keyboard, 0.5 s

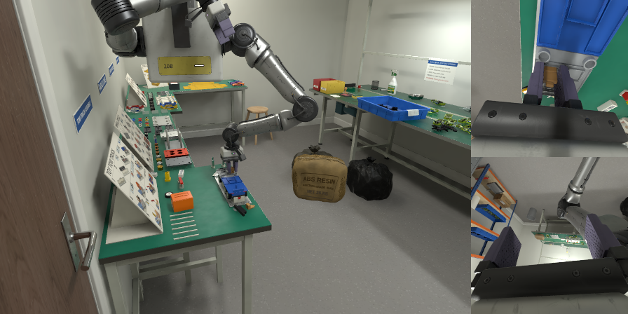R -33 28 1125, 43 89 -14, -20 25 95, 94. L -22 596 1238, -1 100 1, -96 -1 -29, 19. Base. Camera 674, 0 40 92, 100 1 0

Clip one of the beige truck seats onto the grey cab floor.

L> r8 z15
